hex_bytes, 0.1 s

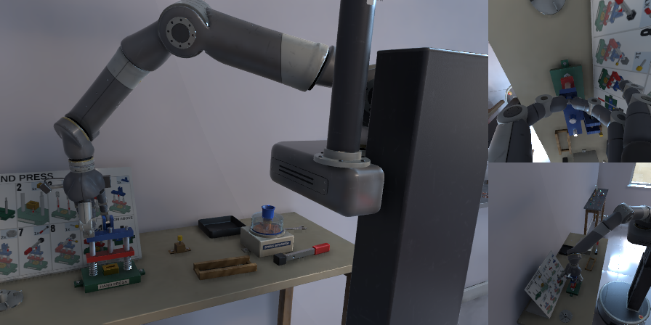R -388 409 960, 6 99 8, -28 -6 96, 7, tips 0 -17 158, 30 97 175, 0 13 161, -30 97 175. Base. Camera 558, 1 20 98, 100 -5 0

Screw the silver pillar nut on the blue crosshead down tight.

800800800800800800FFF8007948558008107F68008A68A6800800800800800800
